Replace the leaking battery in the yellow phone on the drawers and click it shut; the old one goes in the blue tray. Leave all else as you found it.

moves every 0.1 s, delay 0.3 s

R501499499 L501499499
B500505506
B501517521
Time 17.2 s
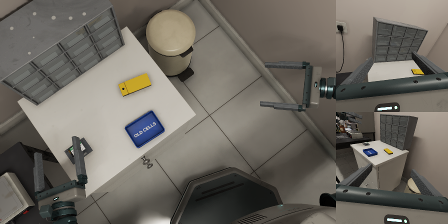C578 R573786334406530516519506598128e679820273 L412763280477524595589465530128e422690154

R499499499 B501532539
B501541550
B501542549
B501533539
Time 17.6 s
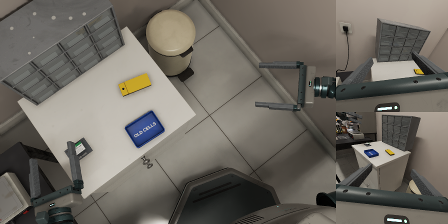C578 R561786332405530511513506599128e669820277 L403762270472524593587466535128e419690144

B500517520
hold
hold
hold
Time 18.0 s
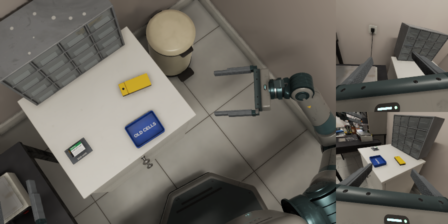C578 R530786325405531500502505600128e646820283 L380764245462523590582464544128e413690122

hold
hold
hold
hold
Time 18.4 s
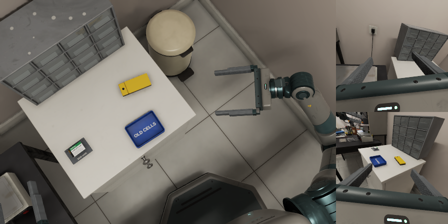C578 R533786326405530500502506600128e647820283 L382763246462524589583465544128e414690123

hold
hold
hold
R496500501500499499500 L506503506498504500500
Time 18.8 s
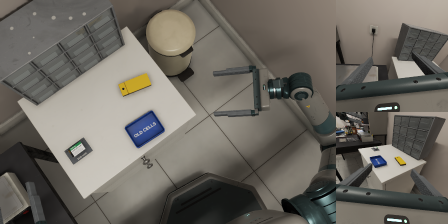C578 R533786326405530500502506600128e647820283 L382763246462524589583465544128e414690123

R490500502501498498494 L513507514497509501496
R483501505501496497500 L520513523495515501500
R478501506502495496492 L525518529493520502497
R473501508502494495500 L528520533492522502500
R470502508502494495496 L529520534491523502497
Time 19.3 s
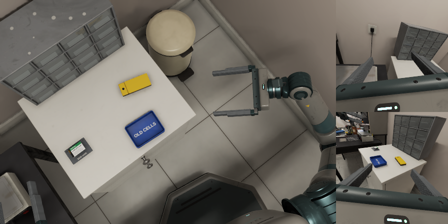C578 R531786326405532499501505600122e645819286 L384764249467525591585466541124e412693124

R468502509502493494500 L530520534491523502500
R468502509502493494495 L529520533491523502497
R469502509502493494500 L528519531492522503500
R470501508502494495500 L526518529493521503500
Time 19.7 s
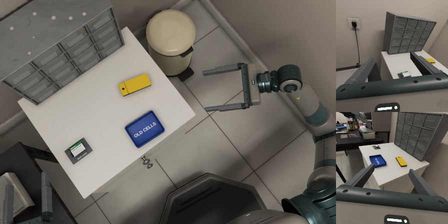C578 R522787329407536494495504600114e637817296 L392771259488533594593470522118e405703126

R471501508502494495496 L526517528493521504497
R470502508502494494500 L528517530493522504500
R469502509502494494495 L529518531492523505496
R468502510502493494500 L529519532492523505500
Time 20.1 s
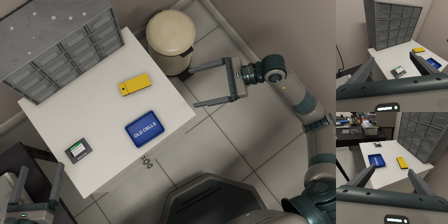C578 R512788331410542488487502599105e627813306 L400777269509541591597474502112e398723128

R467502510503493494496 L528519532493523506497
R467502510503493494500 L528518533494523507500e484556556
R467502509503493494495 L528517534494524507496e486550563
R467502509502493494500 L529515535495524507500e489545567
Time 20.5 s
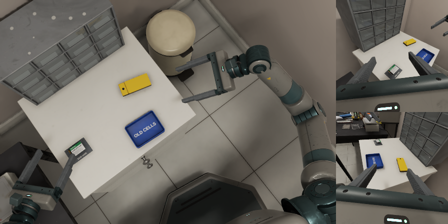C578 R501789335415549482479501598096e615809314 L410784280530550581595479478105e392742141

R467502509502493494496 L529514536496524507496e493542571
R468503510502494494500 L529512537497524508500e496536574
R469504509502494494496 L529510539498524508496
R469506509502494495500 L529508541499524508500
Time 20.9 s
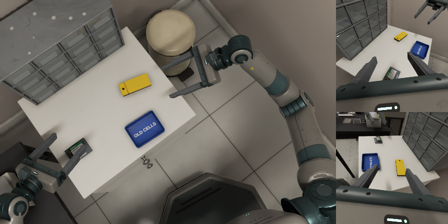C578 R491790337419554477473500596087e603804321 L417789290544556570589483458097e388757160

R470508508502495495497 L530506543500524507496
R471510507502495496500 L530503544501524506500
R473513506502496497500 L532501545503524506495
R475516504502497498500e472496499 L533498547504524505500
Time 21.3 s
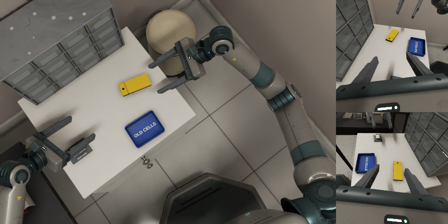C578 R481792341425560472466500594080e592798325 L425793302556562555576488436089e388765184

R477518504501498498497 L535500548505523504496
R480521502 L536504550505522503500
R482521501 L536515547504518503497
R485520501 L534526543503512502500
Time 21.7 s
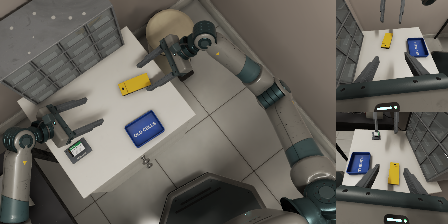C578 R472796343428563470462500592077e583796325 L435793317565564541557494418080e393769209

R487517501 L529533534502507502500
R490513500 L523534525
R493509499 L516526517
hold
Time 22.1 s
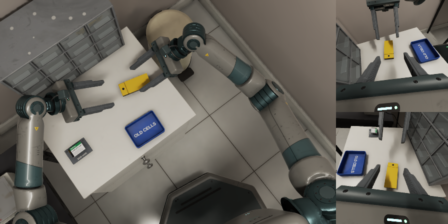C578 R466803343429564470461500592077e579797324 L445799332571564530540499408077e402771229

L504506504
R500500500
hold
hold
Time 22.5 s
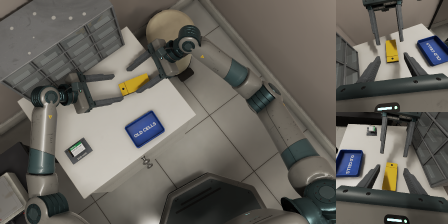C578 R464806343429564470461500592077e578798323 L450807337571564529538500408077e405774233

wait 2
L501499499
R502498498 L502498499
hold
R502498499
hold
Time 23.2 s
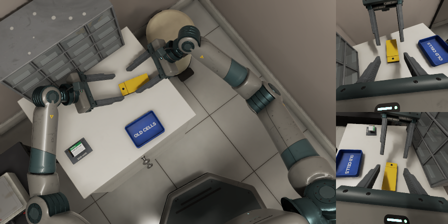C578 R463806343429564470461500592077e578798323 L450807338571564530539500408077e405774233

hold
R494504496500500501493 L506506501500500500491
R487509493500501501487 L511513503500500500486
R483515491 L513520503
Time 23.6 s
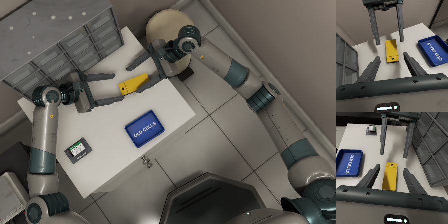C578 R464806343429564470461500592077e578798323 L450807337571564530539500408077e405774233

R483517492500501500496 L511522503500500500497
R488518495 L506520502
R494517497 L504518500
R498512498 L502513500
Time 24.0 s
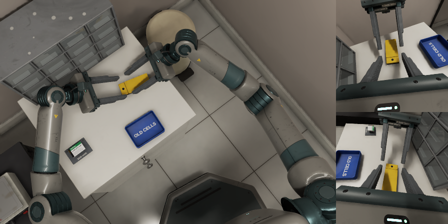C578 R459811341429563470462500592060e575799321 L454813339571564529539500408060e407777234

R500507499
L501502500
hold
hold
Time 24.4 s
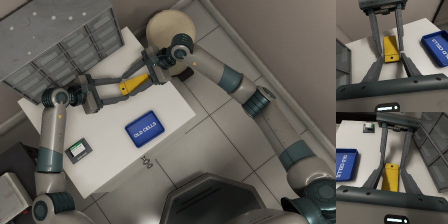C578 R457815341429563471462500593060e575801320 L454817339571564529538500408060e408779234

R501499499501500500479 L501499499500500500479
hold
hold
R501499500500500500500
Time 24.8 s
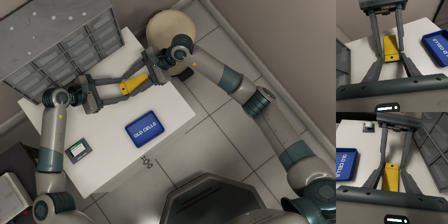C578 R457815341429564471462500593047e575801320 L454817339571564529538500408060e408779234

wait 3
R501496500 L501500499
R501493500e496499500
R501489500 L501502499
R500486500
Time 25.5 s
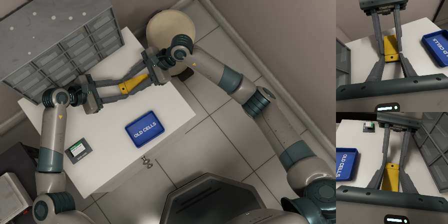C578 R458815340429564470462500592047e575801320 L454817339571564530539500408047e408779234

R500484499
R500483499 L500504499
R502485499 L501502499
R502491500 L501499500
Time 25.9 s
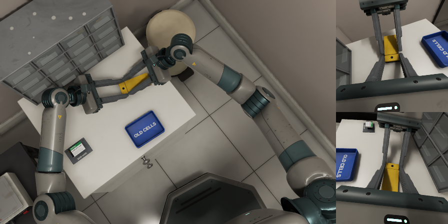C578 R457813341429564471462500592047e574800320 L454817339572563530538500408047e408780234

R501493500
hold
hold
hold
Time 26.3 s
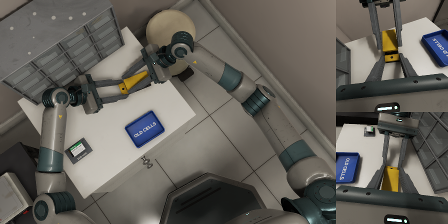C578 R458809341429564471462500592047e574799321 L454817339571564529538500408047e408779234

R499499510
R497499522 L501498499
R494501537
R492504545
R493510542
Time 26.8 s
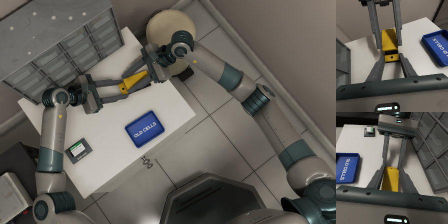C578 R457808342429564471462500592047e573797322 L454817339571564529538500408047e408779234

R495516533
R497520520
R499520510
R500515503
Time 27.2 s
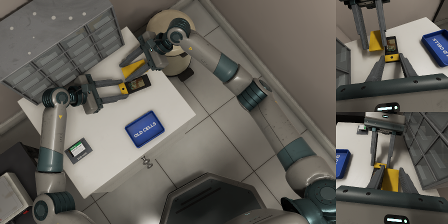C578 R455811356429563470461500592047e567790325 L454817339571564529538500408047e408779234

R501510500
hold
hold
hold
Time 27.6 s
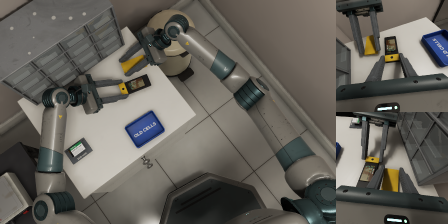C578 R454816359429564471462500592047e566791324 L454817339571564529538500408047e408779234

R501500499500500500513 L501499500
hold
hold
hold
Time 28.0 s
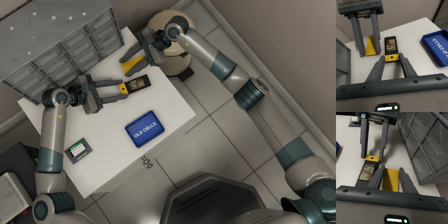C578 R454817359428563471462500593059e566791324 L454817339571564529538500408047e408779234

R501492499
R501481500e495494502
R506474493500500500495
R513473479501500499500
R521480466501500498494
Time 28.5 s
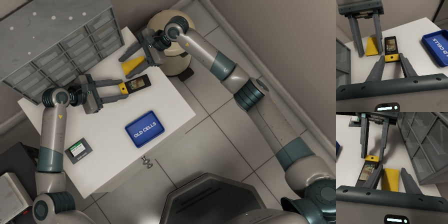C578 R454816359428563471462500593060e566791325 L454817339571564529538500408047e408779234

R526488457501500497500
R525498460
R519509469500499498500
R512516481500499499497
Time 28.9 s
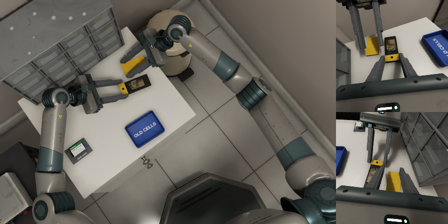C578 R458809352429565472462499593049e572794324 L454817339571564529538500408047e408779234

R505518490
R503515495e500509493
R501510498
R501505499
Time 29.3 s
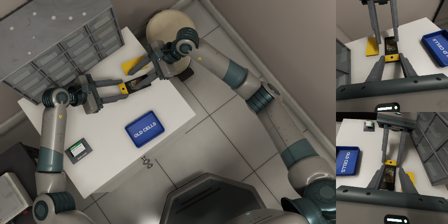C578 R463812343431566472462500593046e578799322 L454817339571564529538500408047e408779234

hold
L501499499
hold
R501499499500500500483
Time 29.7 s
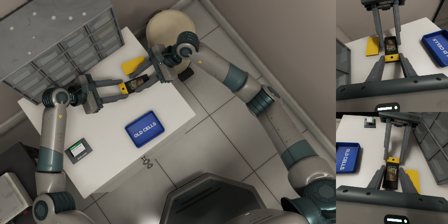C578 R464815343431566471462500592046e578801321 L454817339571564529538500408047e408779234

hold
hold
hold
R501499499500500500495
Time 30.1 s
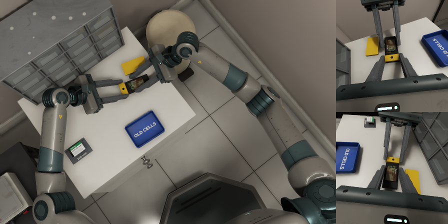C578 R464815343431566471462500592033e578801321 L454817339571564529538500408047e408779234

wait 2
R501496499
R501493499
R501489500
R502485500
R504479501
R508474500 L501502499500500501517
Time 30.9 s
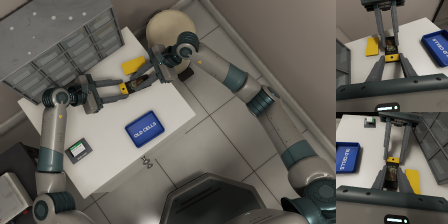C578 R464815343431567472462500592033e578801321 L454817339571564529538500408047e408779234

R511473492
R514474482
R514480470
R514488460e512513492 L500497499
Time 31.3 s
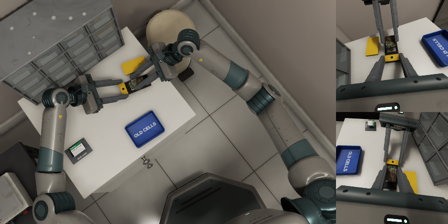C578 R465809343431566471462500592033e579798323 L454817339571564529538500408064e408779234

R514494455e511517489 L494488497
R513498452 L487476494500499500504
R513498452 L476465489500497501500
R513499451 L468459484500495501500
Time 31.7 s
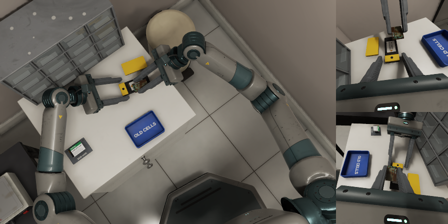C578 R469803332431567472462500593033e583801322 L454817339571564529538500408064e408779234

R513499451 L459458479500492500500
R513499451 L453458476500490500505
R512500455e506515487 L450458475500488500500
R511502461e504514487 L449459474500488500503
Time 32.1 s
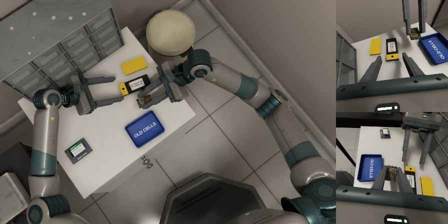C578 R473803319431567472462500593033e587806318 L447807336570564532541500409068e402774228

R508506471 L449459474500487500500
R505509482 L449459474500487500500
R503508491 L450460475500488500500
L453462476500489500504
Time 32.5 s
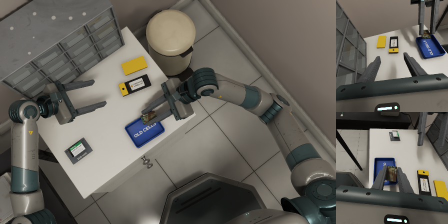C578 R476803306431567472462500592033e589811314 L431795328565564540553500415076e395767216

L460468479500490500500
L469474484500492500500
L481483490
hold
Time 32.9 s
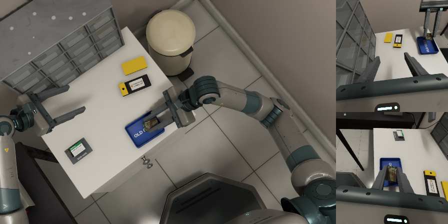C578 R477806302431566471462500592033e590813312 L415783320559564549563500423080e390761205

hold
hold
hold
R494504496
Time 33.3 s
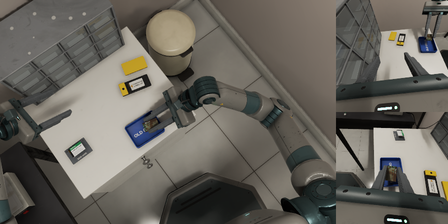C578 R477806302431566471462500592033e590813312 L408777317557564552568500426080e389759202

R487510494
R484517493 L501499499
R487521494
R493522496
R497521498
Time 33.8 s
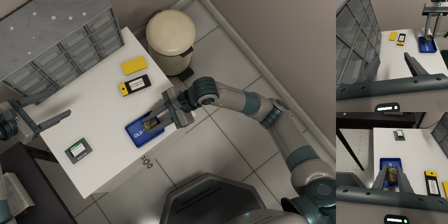C578 R474809301431567471461500592033e588814311 L408777317557564552568500426080e389759202

R500515499
hold
hold
hold
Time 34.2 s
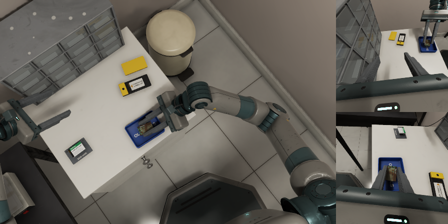C578 R472815300431566471462500592033e589816308 L408777317557564552567500426080e389759202

hold
hold
R501499500500500500511
hold
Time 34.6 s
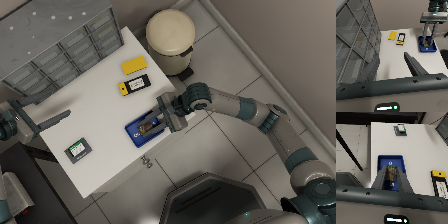C578 R472816300431566471462500592033e589817308 L408778317557564552567500426080e389759202

hold
hold
R501493500
R501481499
R495469498
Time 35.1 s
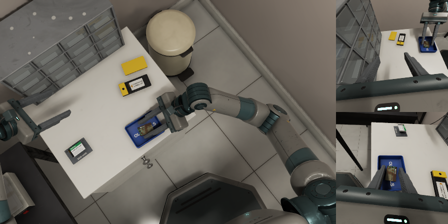C578 R472816300431567471462500592044e589817308 L408778317557564552567500426080e389759202

R485462494500498501500e471484512
R470466490500497501503e458484508
R455478485500495502500
R444489482499494502500
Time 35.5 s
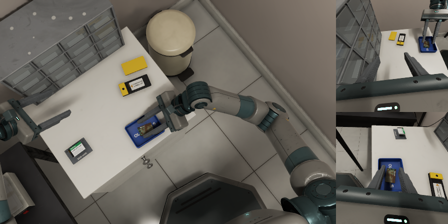C578 R470809300431566471461500592044e585814311 L408777317557564552567500426080e389759202

R438495480499493502500
R435497480499493502505
R435498479499494502500e442486487
R435498480500494503500e443485484
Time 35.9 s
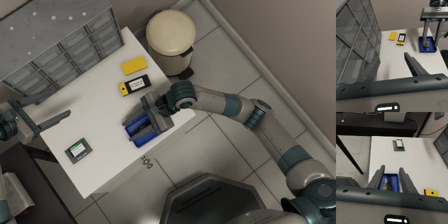C578 R455804295432565466456500590047e569809311 L408778317557564552568500426080e389759202

R435499479500494503500
R436499480500494503504
R438500480499494502500
R446503483499495502500
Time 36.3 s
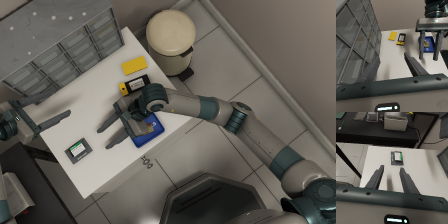C578 R434804289433563461449500586052e551804307 L408778317557564552568500426080e389759202

R460508487500496502500
R476509492
R489507497
R496503499
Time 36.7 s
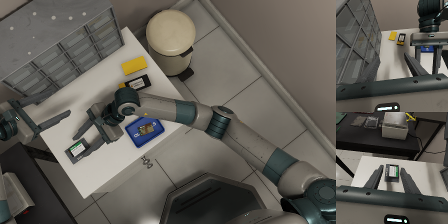C578 R416805283435562455444501583056e537797302 L408778317557564552568500426080e389759202

hold
hold
hold
hold
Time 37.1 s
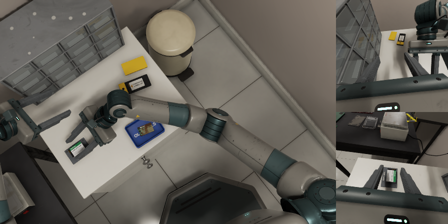C578 R413807282435561455443499582056e535797300 L408777317557564552567500426080e389759202

R500505499499498500493
R498512499499497500490
R498516499e495502493
R499516499500498500500e496504493
R500511499
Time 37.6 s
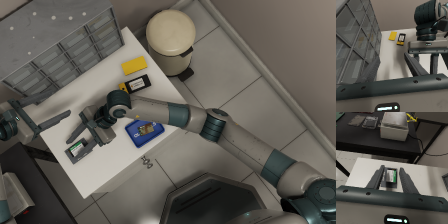C578 R412809282436561454442500581046e535797300 L408777317557564552567500426080e389759202

hold
hold
R501500500
R501500500500500500480
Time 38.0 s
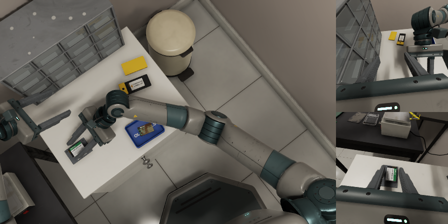C578 R412813282436561453441500580046e534798298 L408778317557564552567500426080e389759202

hold
hold
hold
hold
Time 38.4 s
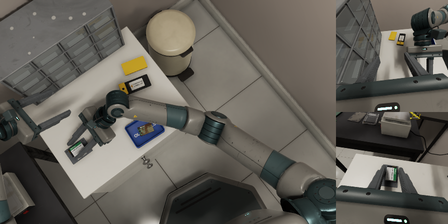C578 R412813282436561453441500581033e534798298 L408778317557564552567500426080e389759202

hold
R505489504500501500490
R511481510
R523480524500503500500
R534487537500504500500
R543494548500505500500
R547497553499506501500e540509523
